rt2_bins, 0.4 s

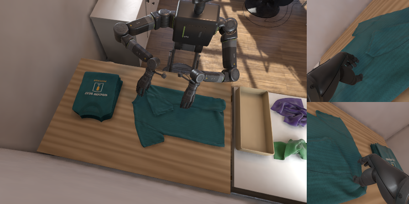R 520 -257 57, 0 0 -100, 88 -48 0, 54, tips 14 33 125, 21 101 126, 4 103 125, -13 102 122, -27 101 104. L 554 26 48, 0 1 -100, -98 21 0, 39, tips 14 -32 125, 21 -92 127, 4 -80 126, -12 -81 121, -27 -82 109. Base. Camera 1037 -83 1070, -39 -9 -92, -21 98 -1

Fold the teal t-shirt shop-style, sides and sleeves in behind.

0 130 127 124 128 128 177 113 128 128 128 128 128 128 128 128 128 128 128 128 128 128 128 133 123 123 129 129 136 157 128 128 128 128 132 128 128 128 128 128 128 128 128 128 128 128 128 128
